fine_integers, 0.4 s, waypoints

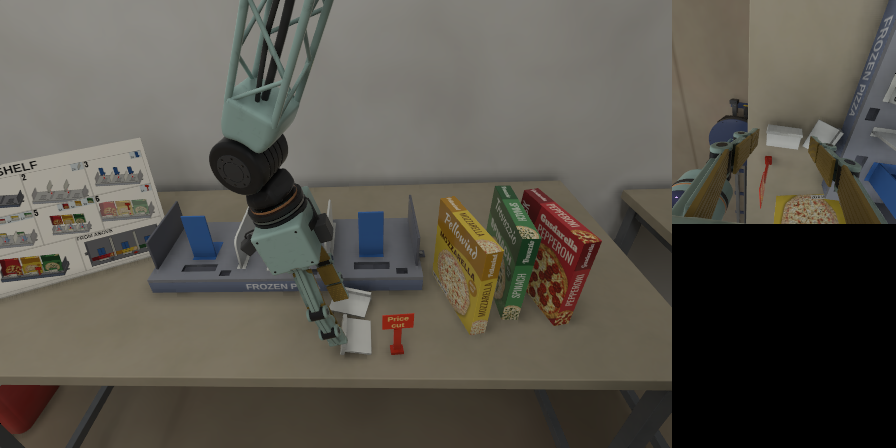R 566 -352 75, -31 -1 -95, 3 -100 0, 96. Base. Camera 494 153 625, 10 -82 -57, -100 -8 -6
56561,-35162,7491,30941,444,-4850,9642,0,0,0

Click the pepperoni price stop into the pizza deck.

56552,-35145,7487,30934,451,-4846,5947,-17,-4,-2
